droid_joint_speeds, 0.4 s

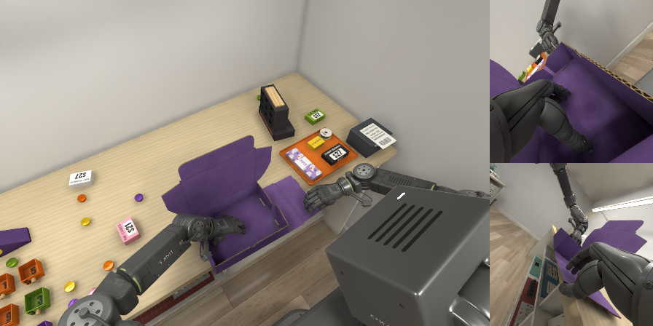R joints -6 66 -20 100 142 -56 -102, 374 -247 15, 13 56 -82, 18 80 57, 26, tips 13 19 104, 18 59 106, 3 58 105, -10 60 102, -23 61 92. L joints 77 39 -102 101 -79 39 136, 441 42 13, 1 -3 -100, 6 100 -3, 81, tips 13 10 103, 18 -89 104, 3 -89 105, -11 -90 102, -23 -88 86. Torso joints 740. Base. Camera 102 183 865, 53 -32 -79, -54 -84 -2

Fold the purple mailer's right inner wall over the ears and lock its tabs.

[-0.02, 0.31, 0.13, 0.42, 0.15, 0.24, 0.26, 0.67, 0.000, 0.000, 0.000, 0.000, 0.000, 0.000, 0.000, 0.000, 0.000, 0.000, 0.000, 0.000, 0.000, 0.000, 0.000, 0.00, 0.00, 0.00, 0.00, 0.00, 0.00, 0.00, 0.00, 0.000, 0.000, 0.000, 0.000, 0.000, 0.000, 0.000, 0.000, 0.000, 0.000, 0.000, 0.000, 0.000, 0.000, 0.000, -0.002, 0.000, 0.000, 0.000]
